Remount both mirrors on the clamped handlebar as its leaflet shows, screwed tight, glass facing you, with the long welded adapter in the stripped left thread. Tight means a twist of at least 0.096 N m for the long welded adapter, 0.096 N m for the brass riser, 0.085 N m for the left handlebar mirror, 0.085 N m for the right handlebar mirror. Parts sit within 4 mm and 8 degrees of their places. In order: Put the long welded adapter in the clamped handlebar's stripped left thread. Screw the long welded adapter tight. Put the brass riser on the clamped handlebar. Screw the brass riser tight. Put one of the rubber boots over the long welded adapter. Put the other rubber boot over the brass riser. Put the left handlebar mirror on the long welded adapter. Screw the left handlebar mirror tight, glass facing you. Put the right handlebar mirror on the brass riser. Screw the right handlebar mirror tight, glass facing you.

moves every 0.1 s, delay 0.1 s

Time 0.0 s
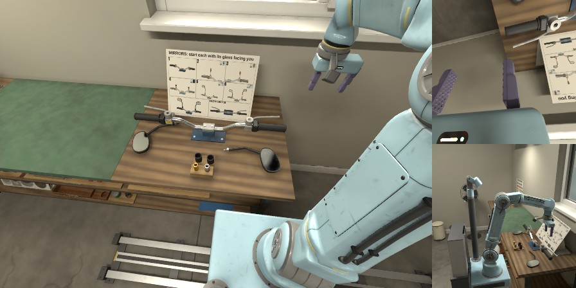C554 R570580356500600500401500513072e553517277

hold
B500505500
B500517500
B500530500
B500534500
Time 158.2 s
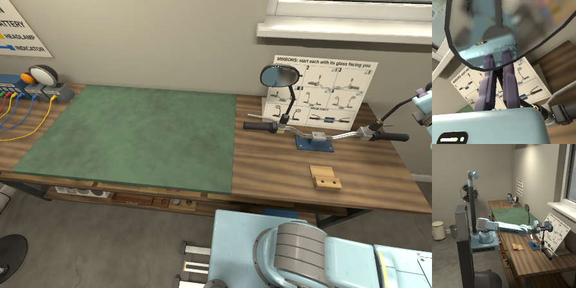C554 R664588362518498598585551486010e636572235

hold
R499505499499506501500
R500503497499512501514
R500503497498510500500
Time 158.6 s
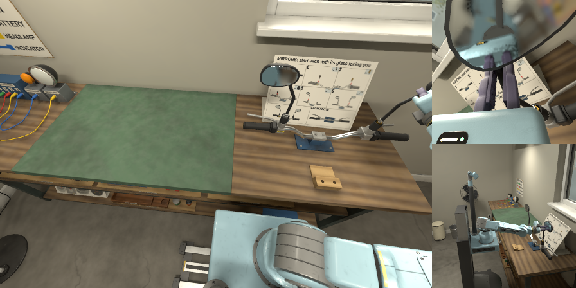C554 R664588362521497598584552483010e633567236

hold
R501500498
hold
R500500497e497494500
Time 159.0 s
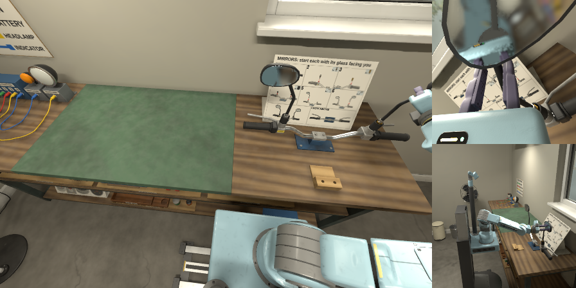C554 R664589361530499596582552475024e629558239

R500500494e494491499
R497499484499501501500e487485493
R494499475497502503476e478476489
R493496477493505507500e468465495
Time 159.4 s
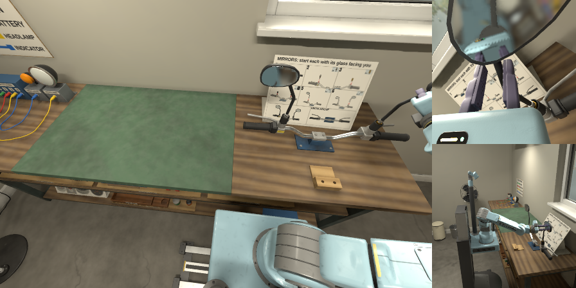C554 R663589357530500595581552474024e625554238

R494494486487508512500
R495492493483510516500
R496490495482511519500
R497490496481512519500
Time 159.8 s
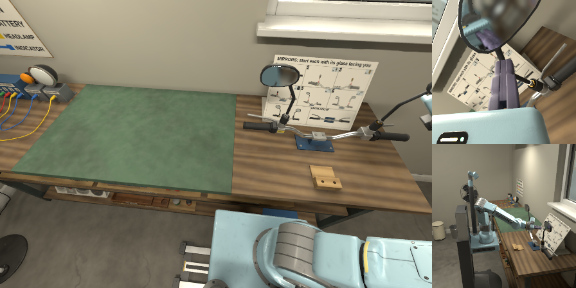C554 R661586350539526588565560453000e605534241

R496491497481512519500
R495491497481511518500
R496491496482511518500e479487524
R496491496482511517500
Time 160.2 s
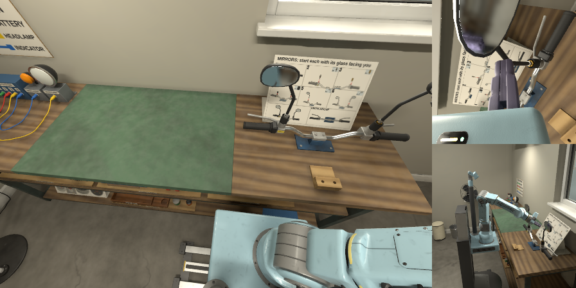C554 R659582349541556572541559431000e596527247

R495491498482510517500
R496492496483510517500
R497492496483510517500
R496492497484510516500
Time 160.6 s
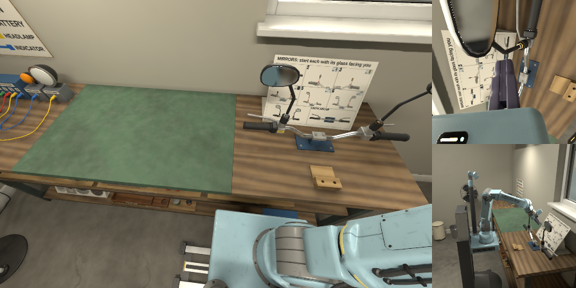C554 R658578347532582548514546412000e592525258

R497494498485509514500
R496495498487507512500
R485498503492504508500
R472500510
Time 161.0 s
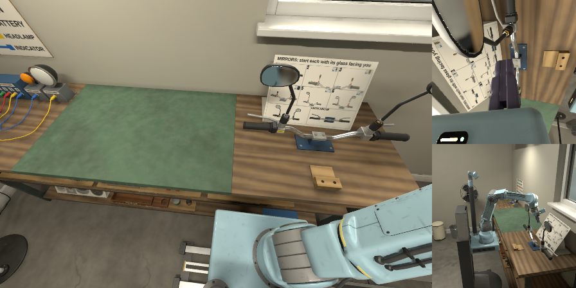C554 R655575346517596524493525403000e596528270

R467499518
R471500526
R483501537
R495500545
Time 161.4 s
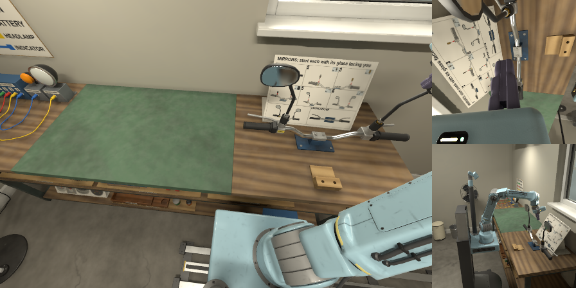C554 R643575356516596523493524403000e594528276

R514501544
R530500537
R542501520
R547501503
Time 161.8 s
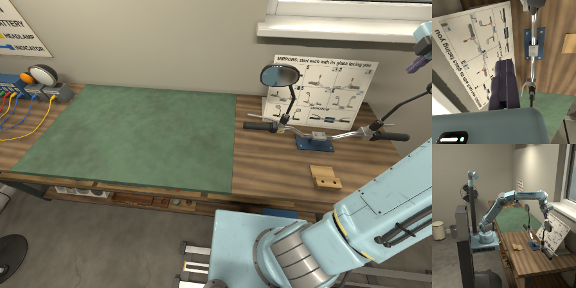C554 R651575373515596522492524403000e604541293

R543500483
R534500471
R520499469
R508500473
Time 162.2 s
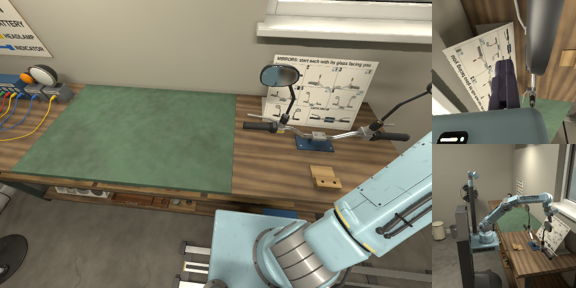C554 R667575367515596522492524403000e609545293

R496500472e496482468
R488500467
R474500468
R460500477
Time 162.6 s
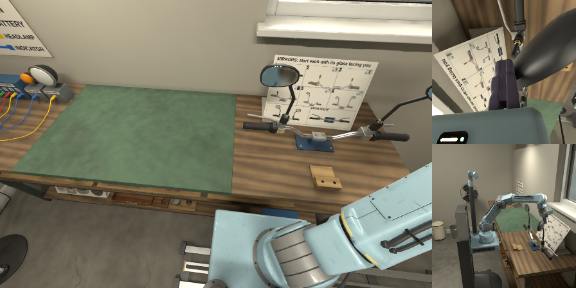C554 R666575354516596523493524403000e607537279

R453500494
R454500511
R464500526
R477499530
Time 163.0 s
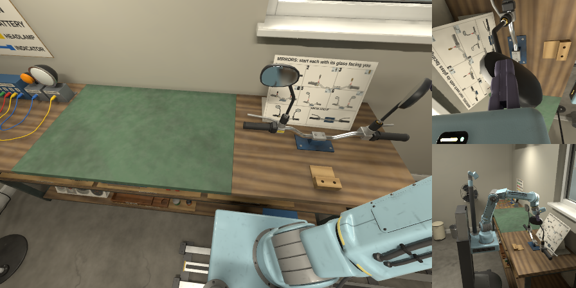C554 R645575352516596523493524403000e593527273

R490500523
R496500511
hold
hold
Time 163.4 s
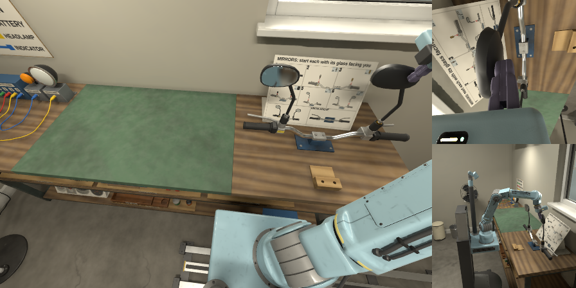C554 R641575360516596523493524403000e593528277

R502500509500501500500
R504500519
R511501527
R518501528
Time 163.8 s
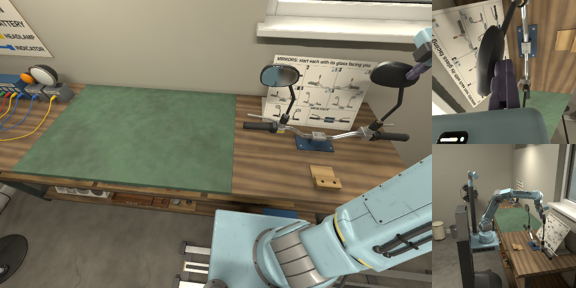C554 R642575364516596522492524403000e595530280

R530501523
R540500516
R545500499
R543500482
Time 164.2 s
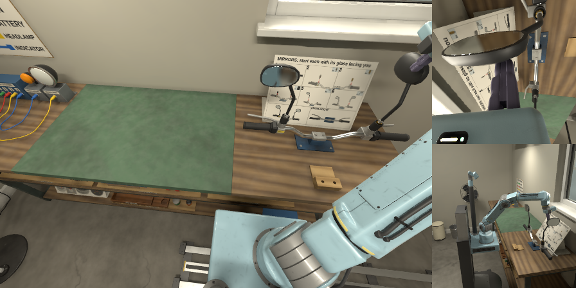C554 R655575373516596522492524403000e604541294

R532499465
R516500456
R496499455
R479499458
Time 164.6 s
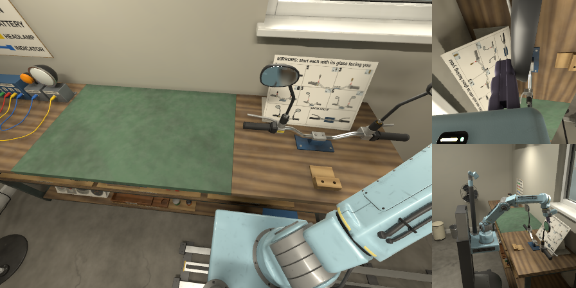C554 R668575358516596522492524403000e607538282

R464500473e471471464
R454500487e468475476
R454500508e474484494
R460500526e485494510
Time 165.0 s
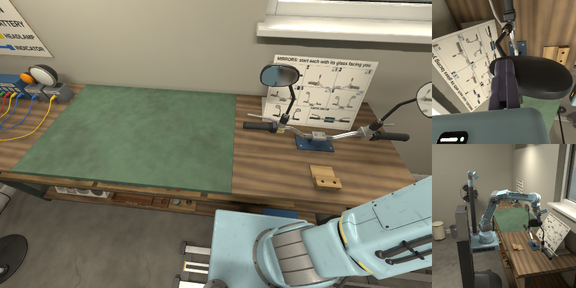C554 R651575349516596523492524403000e594527271

R475501539e501505524
R492500546
R512500545
R528500538
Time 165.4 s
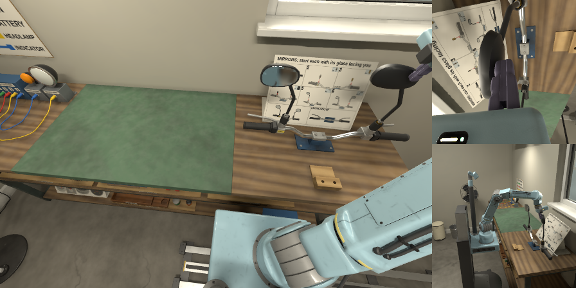C554 R643575363516596522492524403000e596530280

R540500521
R547501504
R545501484
R537501467
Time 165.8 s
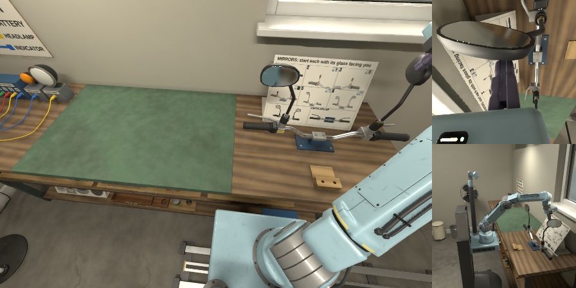C554 R661575372516596522492524403000e608545295

R519498456
R500499453
R480500458e481469452
R464500468e471469459
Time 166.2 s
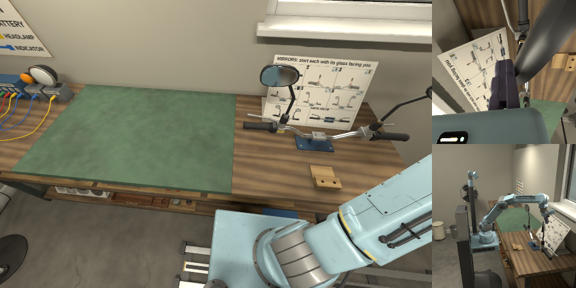C554 R667575356516596522492524403000e607539282

R455499487e468474476
R453499506
R461500524
R473500539
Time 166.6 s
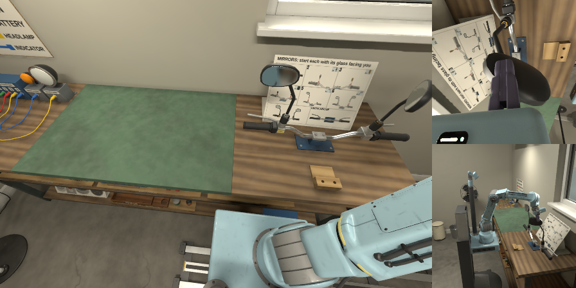C554 R649575350516596523492524403000e594527271

R492501546
R511501546
R528501537
R540501523
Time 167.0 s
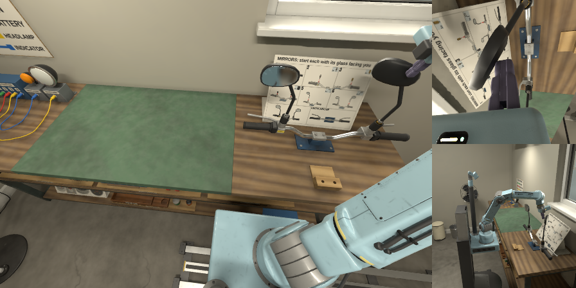C554 R646575370516596522492524403000e601537289

R545500504
R545500486
R535500477
R521499476
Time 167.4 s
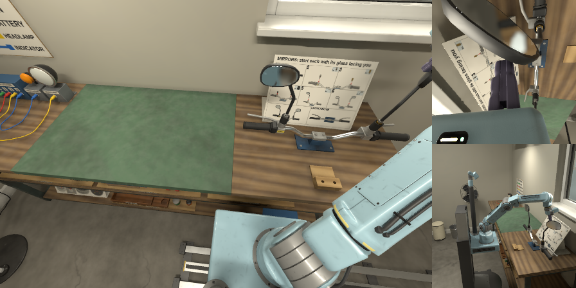C554 R665575369516596522491524403000e609545294

R509500483
R504500489
hold
R502500497
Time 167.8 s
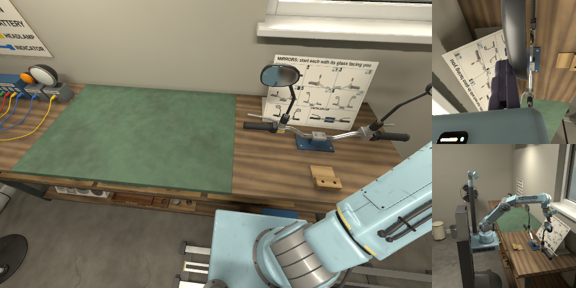C554 R668575364515596523492524403000e610544290

hold
hold
R500500502
R499498506
R498487508
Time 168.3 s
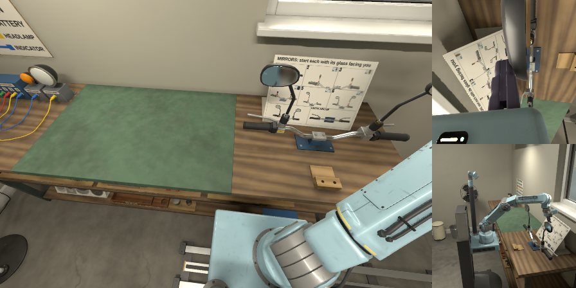C554 R668575364516596523491524403000e610544291

R496476505
R494473494
R493474483500500500540
R489480471500500500540
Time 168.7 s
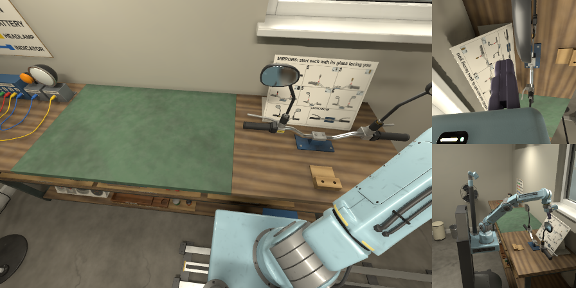C554 R666565364516596522492524403000e608545295

R485487463499500500540e486470456
R483490456500500500540
R482491454500500500537
R482492455
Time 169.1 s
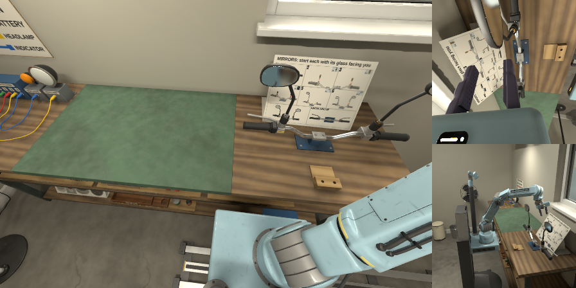C554 R660560347516596522492524403045e601533279

R484493461
R489495472
R493496482
R497498492
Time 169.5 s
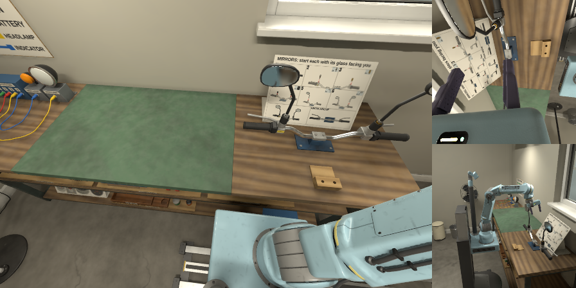C554 R654556332516596522492524403061e589524265

R499500497
hold
hold
hold
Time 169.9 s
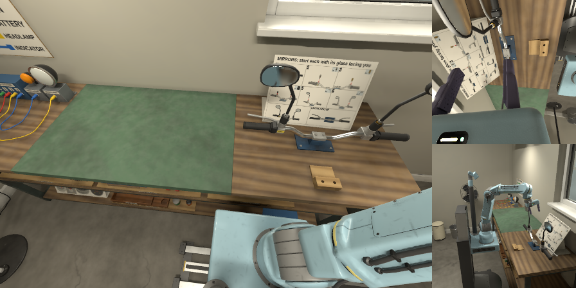C554 R653556331516596522492524403061e587523264

hold
hold
hold
hold
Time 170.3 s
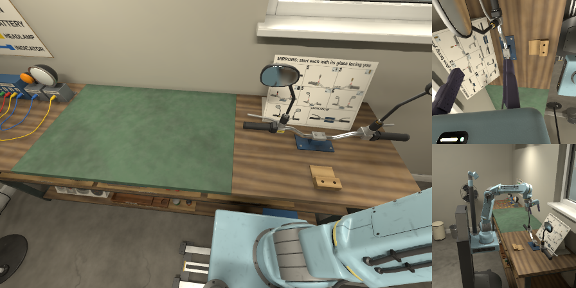C554 R653556331516596522492523403061e587523264

hold
hold
hold
hold
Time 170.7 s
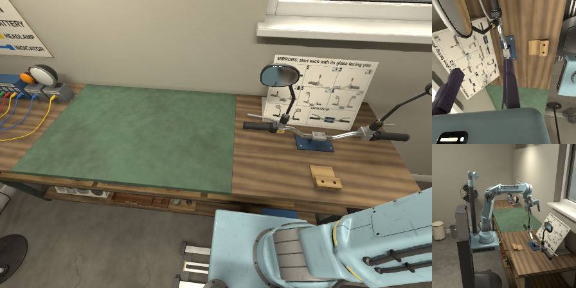C554 R653556331516596522492523403061e587523264

done
